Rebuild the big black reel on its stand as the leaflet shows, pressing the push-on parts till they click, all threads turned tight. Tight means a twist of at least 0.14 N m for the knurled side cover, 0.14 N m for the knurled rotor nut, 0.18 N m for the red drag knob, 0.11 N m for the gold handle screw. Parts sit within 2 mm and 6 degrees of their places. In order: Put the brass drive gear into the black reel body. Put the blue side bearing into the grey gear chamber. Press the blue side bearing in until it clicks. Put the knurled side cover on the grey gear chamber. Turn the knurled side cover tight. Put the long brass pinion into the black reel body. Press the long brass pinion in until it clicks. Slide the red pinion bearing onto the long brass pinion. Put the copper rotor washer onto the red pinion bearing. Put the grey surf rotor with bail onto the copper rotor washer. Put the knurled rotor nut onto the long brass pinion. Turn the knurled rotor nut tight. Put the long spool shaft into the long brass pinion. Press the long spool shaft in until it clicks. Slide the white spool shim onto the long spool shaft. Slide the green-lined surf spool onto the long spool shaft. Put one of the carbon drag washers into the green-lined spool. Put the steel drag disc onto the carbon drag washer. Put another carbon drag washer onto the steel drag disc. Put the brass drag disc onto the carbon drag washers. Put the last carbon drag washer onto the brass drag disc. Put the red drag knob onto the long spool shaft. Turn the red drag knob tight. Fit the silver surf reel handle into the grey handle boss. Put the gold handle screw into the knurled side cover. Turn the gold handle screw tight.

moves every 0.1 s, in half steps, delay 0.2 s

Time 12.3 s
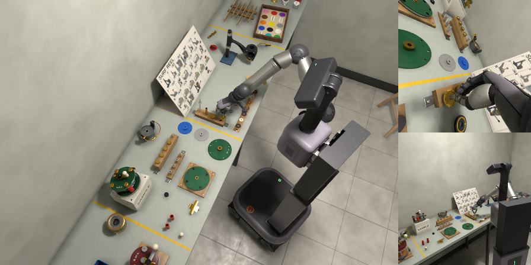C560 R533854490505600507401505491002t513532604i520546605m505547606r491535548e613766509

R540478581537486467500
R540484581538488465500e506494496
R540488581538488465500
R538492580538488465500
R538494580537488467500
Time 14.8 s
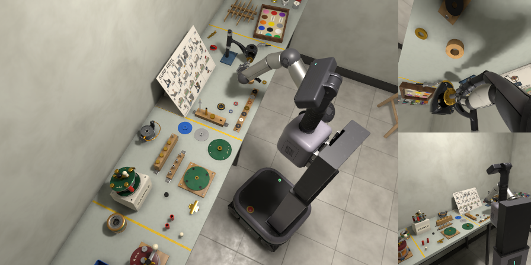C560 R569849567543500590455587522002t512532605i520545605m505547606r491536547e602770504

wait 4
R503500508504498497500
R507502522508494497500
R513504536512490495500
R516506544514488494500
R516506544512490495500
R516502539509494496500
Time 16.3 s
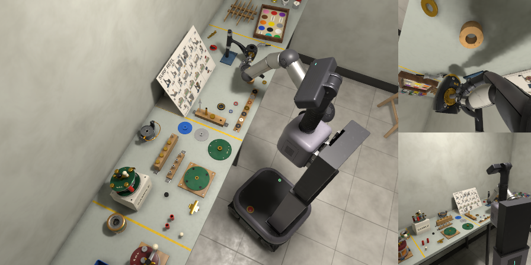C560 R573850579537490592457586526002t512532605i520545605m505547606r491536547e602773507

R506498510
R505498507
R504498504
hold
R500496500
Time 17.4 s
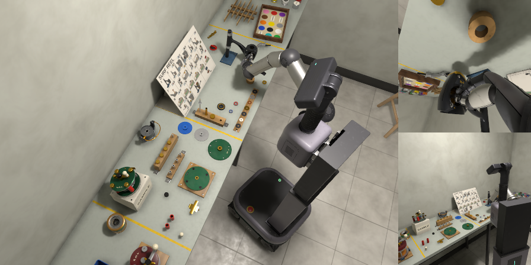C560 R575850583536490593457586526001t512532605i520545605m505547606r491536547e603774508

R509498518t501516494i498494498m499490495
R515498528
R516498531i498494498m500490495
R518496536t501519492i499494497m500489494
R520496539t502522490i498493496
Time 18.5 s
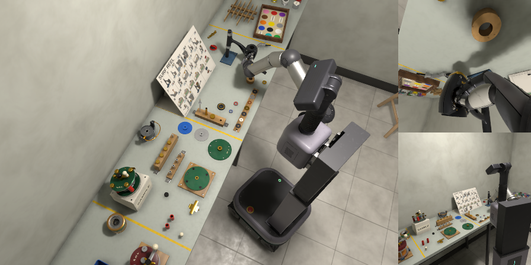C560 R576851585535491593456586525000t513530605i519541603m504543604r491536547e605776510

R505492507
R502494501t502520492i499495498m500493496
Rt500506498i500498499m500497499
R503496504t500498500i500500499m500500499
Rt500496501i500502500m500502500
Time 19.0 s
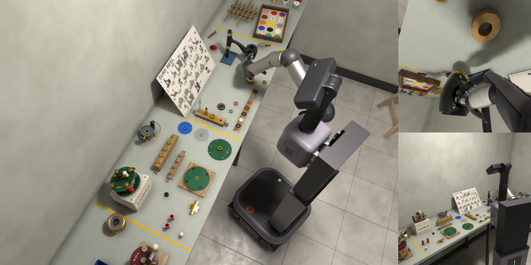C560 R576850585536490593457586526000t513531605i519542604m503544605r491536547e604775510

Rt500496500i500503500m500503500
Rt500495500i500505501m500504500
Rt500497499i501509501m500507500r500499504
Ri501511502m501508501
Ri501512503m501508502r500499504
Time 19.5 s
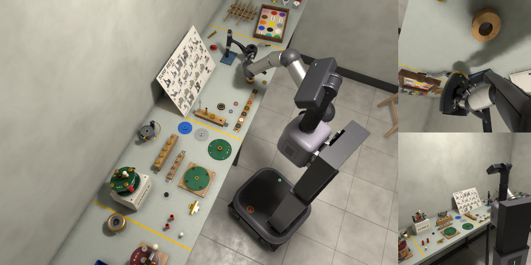C560 R576850585536490593457586526007t513527605i519545603m503547604r491536548e604775510

Ri500506502m502509502r500499504
R500500500i500505502m502509503r500499504
R497500492i500505501m503508502
R493502483t499496501m502508503r500500502
R489502477i501504501
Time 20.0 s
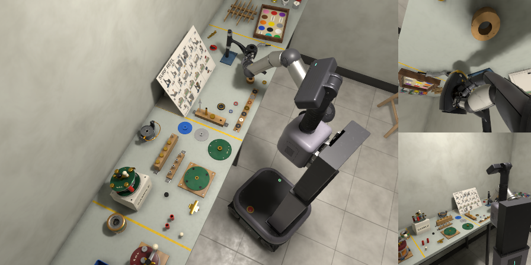C560 R576849585536490593456586526011t513528604i519553605m505551604r491534554e604775509

R489500474t499498500i501501500m500502501
R490498479t500507498i500496499m499496498
Rt501514496i499492498m498491497r500500497
Rt500500501i500498500m499496500r500499500
Rt501503499i500498499m499498499r500500499
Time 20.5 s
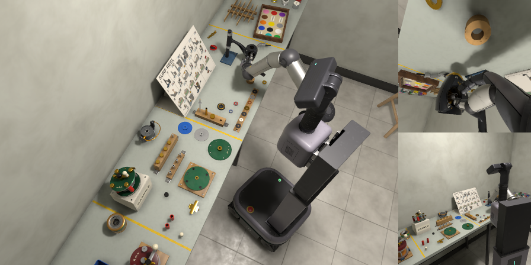C560 R574850581536490593457586526014t512528604i520554605m506555605r491534555e603774508

R499498497t500493502i500502501m500501501r500500502
hold
Rm500501501
R500498496
R496498487
R491498478e497498496
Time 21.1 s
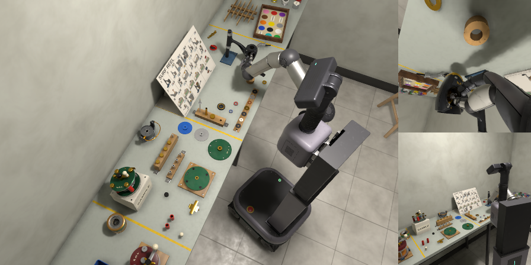C560 R574850581536490593457586526013t513527604i520553606m505552605r491534556e602774508

R486498470e496496494
R486498470
R489498478
hold
hold
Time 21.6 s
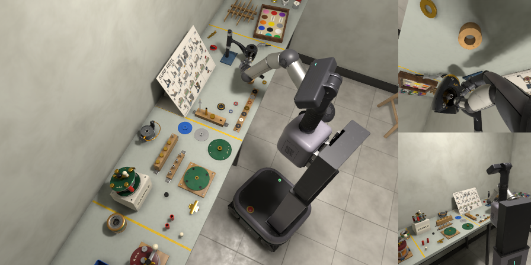C560 R572850577536490593457586526013t513526604i520553606m505552605r491534556e602773507

R500498496
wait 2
Rt500499500i501502500
Rt500491502i500511502m500494495
Rt499478502i498523502m499485480
Rt500471500i496528499m500484466
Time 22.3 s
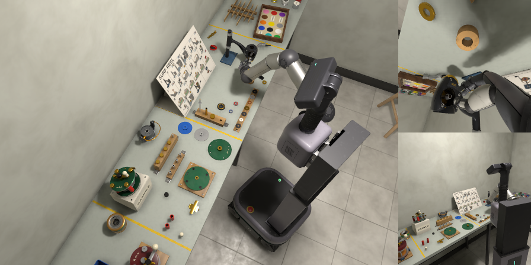C560 R572850576536490593457586526014t513526605i520554606m505552605r491534556e601773506

Rt500472497i494525496m500492467
Rt501481496i495516496m501498480
Rm501499492
Rt500496499m500500495
Ri499500500
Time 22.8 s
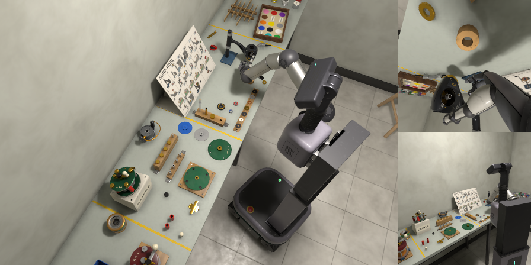C560 R572850576536490593457586526059t513491603i514589604m505536566r491534556e601773506

hold
R498498495497500501500t500509500i499492501
R494500486492500503500t500512497i500488497
R489504472483500507500t500512494i500488494
R482506455474502511500t500513487i500488487
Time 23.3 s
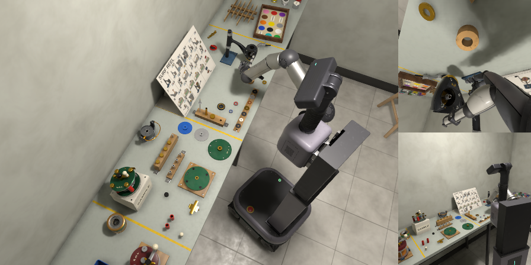C560 R572850576536491593457586526054t513494604i512584605m505537563r491534556e601773506

R478508442466502514500t500511489i500490489
R474510431461502519500t501511492i501490493
R474512428459502519500t500507498i500498499
R474512428456502520500t500504499i500495499m500500499r500500499e539482511
R474512428454500519500i500497500m501500500r500500499e539488515
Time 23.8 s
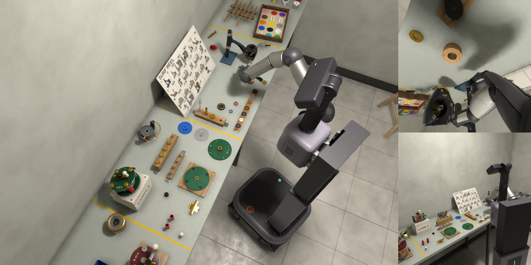C560 R568852566537512592449586509025t513513591i513566591m505537563r491534556e604769506

R474512428454500519500t501502500i501496500r501500500e542492519
R474514428456500520500i500498500r500500501e537498519
R474514428456502520500t500502499i500495498m500500499r500500499
R474514428456502520500t500501500i500499500m499500500r499500500
R473514430456502520500t500502499i501496499r500500499
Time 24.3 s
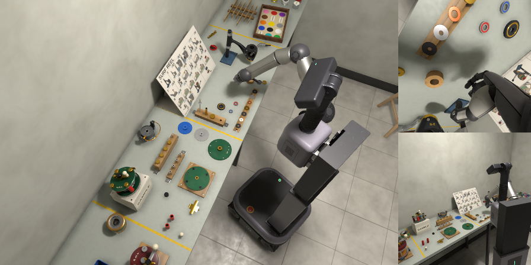C560 R563857551534545583438577484020t514517591i514562591m506537562r492534556e612766508

R474514431456502520500t500500501i500502501r500500501
R474514431456502520500
R474514431454502519500
R474516431454502519500
R474516431454500519500t500500499
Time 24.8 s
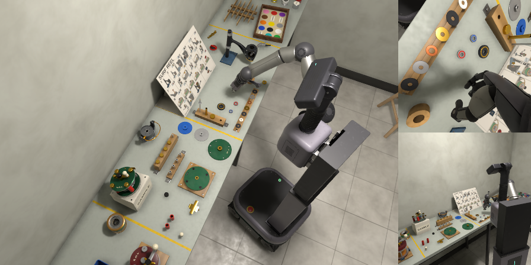C560 R557861537527572564428559463018t514518591i514561591m505537562r491534556e618768513

R474516431456500520500e530546533
R474516431456500520500e528550532
R476516432456502520500e525554531
R476518432456502520500e522556527
R475518434456502520500e520562526
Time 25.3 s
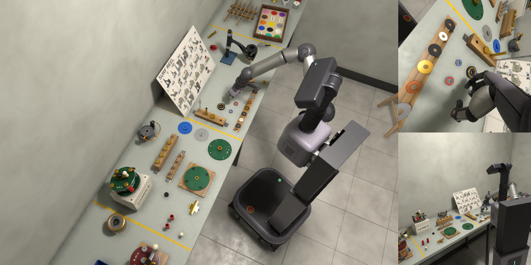C560 R552865522516591538422535449018t514518590i514561591m505537562r491534556e624776519

R475518434457502519500
R476520436458502517500
R481522445465502516500
R486526461474502511500
R491522478485500508500
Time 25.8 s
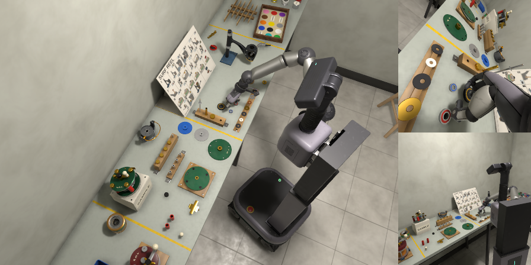C560 R547869508504599509418509443018t514518590i514561591m505537562r491534556e628788524

hold
R498506495
hold
hold
hold
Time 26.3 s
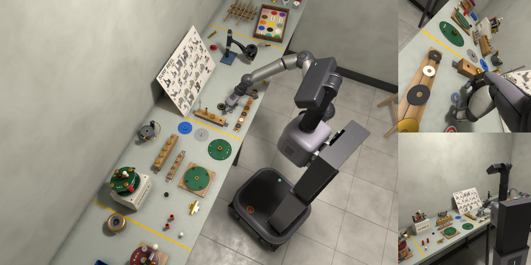C560 R545872504500600500418500443018t514518590i514561591m505537562r491534556e628795525

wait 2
R499510497
R499520497
R498530499
R498532499
R498522499
hold
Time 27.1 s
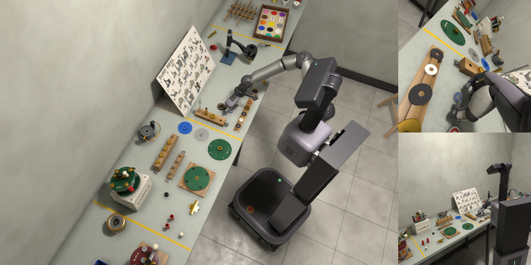C560 R545875504500600500418500443018t514518590i514561591m505537562r491534556e628796525

hold
hold
Rt500504500i500495500
hold
Rt501504500
Ri501495500
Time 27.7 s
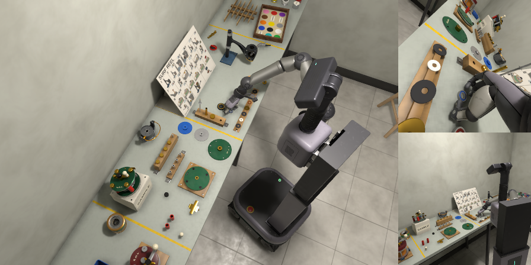C560 R545878505500600500418500443017t514518590i514560592m505537562r491534556e627798525

Rt501502500i501495500
Rt500502500i500495500
Rt500503500i500495500
Rt500499500i500499499
Rt500503499i501496498m500500499r500500498
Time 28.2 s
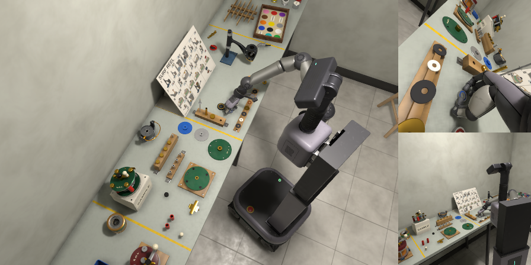C560 R545878504500600500418500443009t515523590i515553592m505536562r491534556e627798525

Rt500506497i501493496m500500497
Rt500508497i501493496r500500497
Rt501508497i502491496m500500497
Rm500500497r500500498
Rr500500498
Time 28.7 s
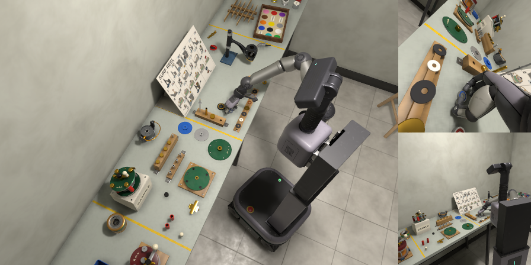C560 R545878504500600500418500443009t514523591i515553592m505536560r491534554e627798525

Ri501491496m501500497r500500498
hold
R499498497m500500498r500500498
R499484497t500508496m500500498r500500498
R502468501503500499500
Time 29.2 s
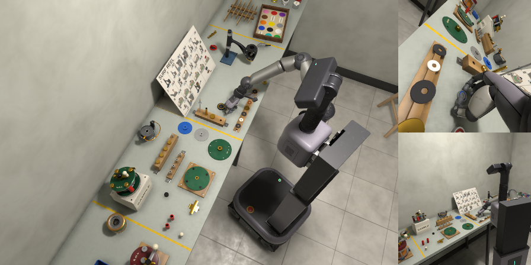C560 R545878505500600500418500443009t515523591i515553592m506537556r492534551e627797525

R508456520513502496500m500501498r500501498
R516458539525502490500
R523462556537504485500
R525468566545504482500e489424477
R526472572548506482500t501508496r500501499
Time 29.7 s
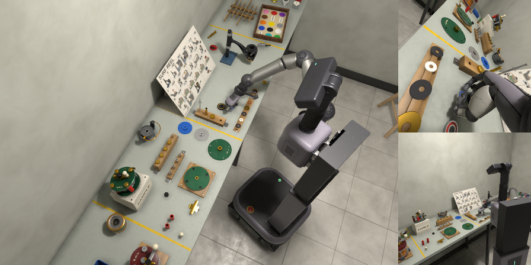C560 R546873507502600505418504444009t515523591i515553592m505537553r491535548e628792525

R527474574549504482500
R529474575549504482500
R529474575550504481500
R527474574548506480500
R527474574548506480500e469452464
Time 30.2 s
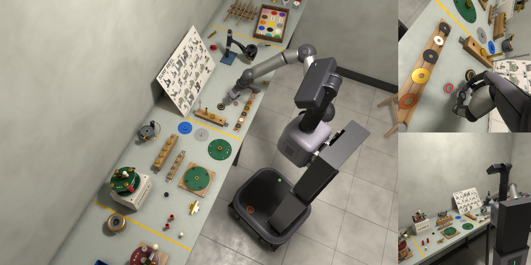C560 R552867523514592536418531452009t515523591i515553592m505538553r491536547e625777519

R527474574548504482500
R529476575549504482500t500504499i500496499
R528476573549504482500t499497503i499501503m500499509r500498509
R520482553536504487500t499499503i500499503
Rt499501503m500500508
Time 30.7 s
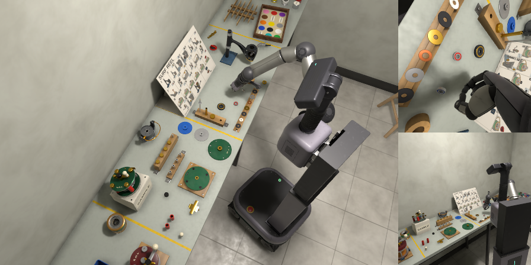C560 R558862539526573563422555469000t516531587i516544588m505537553r491536547e619768512

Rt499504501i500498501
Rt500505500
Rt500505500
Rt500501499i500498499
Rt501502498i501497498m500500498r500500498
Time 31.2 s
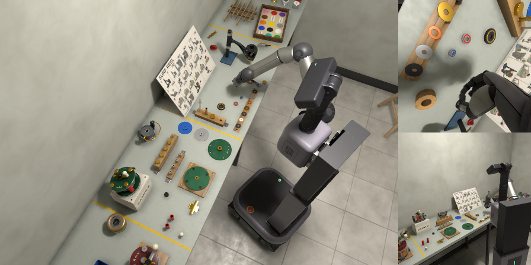C560 R561859546531561573425563479000t514533591i516543592m505537562r491534556e615765509

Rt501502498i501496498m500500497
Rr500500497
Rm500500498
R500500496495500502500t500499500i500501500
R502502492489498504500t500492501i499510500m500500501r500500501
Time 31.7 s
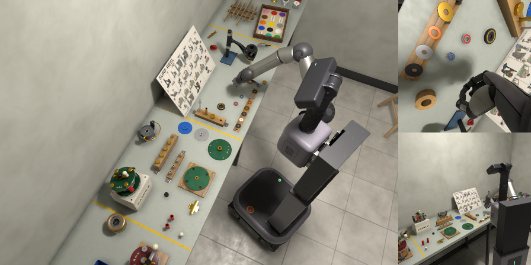C560 R561859546531561573425563479000t515533590i516542591m506537559r492534553e615765509

R503506486478498509500t499486501i498517500m500500503r500500503
R504510479470496511500t499486501i497517500
R504512475461496516500m500500502
R503514472455496518500t500496499
R503514472452496518500i500501500
